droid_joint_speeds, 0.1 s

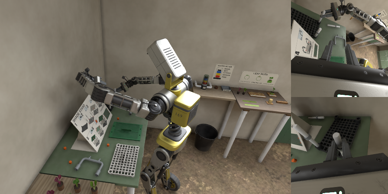R joints 64 27 -77 44 -43 37 -78, 673 -134 120, 52 71 -47, 80 -59 0, 14. L joints 116 38 -126 68 -9 68 129, 542 137 361, 0 -81 -58, -84 -31 44, 34. Torso joints 464. Base. Camera -401 960 1073, 47 -69 -55, -81 -59 6

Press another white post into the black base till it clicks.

[-0.01, -0.05, 0.02, -0.09, 0.01, 0.03, -0.05, 1.00, -0.01, -0.02, 0.00, -0.03, 0.00, 0.02, 0.00, 0.69, -0.002, 0.000, 0.000, 0.00]
